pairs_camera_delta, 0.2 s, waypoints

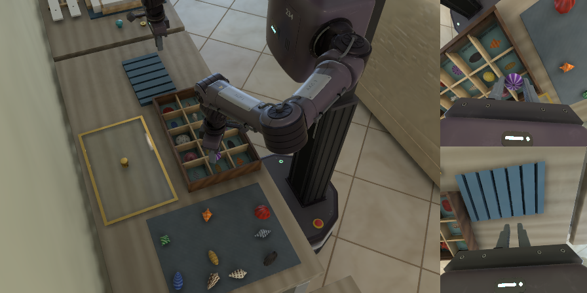R -232 -386 1661, 0 62 78, -37 -73 58, 16. L -17 22 1375, -1 62 78, -26 76 -60, 38. Base. Camera 1198, 0 -62 -79

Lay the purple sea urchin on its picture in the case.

R: position x=+0 y=+0 z=+0 | L: position x=+12 y=-50 z=+39 rotation rx=+0.0 ry=+1.9 rz=+2.3 grip=-2 | base forward=+0 left=+0 turn_left=+0.0
